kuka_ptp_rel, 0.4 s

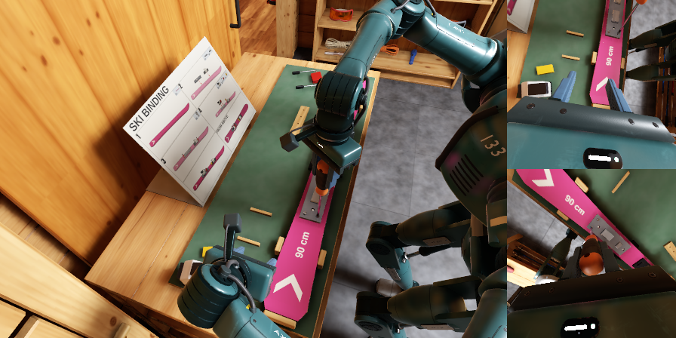R joints 117 -5 -95 79 -62 87 29, 381 116 215, 1 2 -100, 81 -59 0, 33. L joints 80 68 -68 86 -58 91 -71, 462 316 168, -2 -62 -79, -100 4 0, 56. Torso joints 359. Base. Camera 338 536 745, 28 -57 -77, -93 -36 -7

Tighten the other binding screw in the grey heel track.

R: PTP_REL {A1 5.51, A2 -1.29, A3 -6.52, A4 -0.49, A5 7.07, A6 -4.25, A7 43.04}
R: GRIP(0.0)
L: PTP_REL {A1 -0.11, A2 0.01, A3 -0.05, A4 0.02, A5 -0.03, A6 -0.12, A7 -0.08}
SET_torso({t1 1.0})
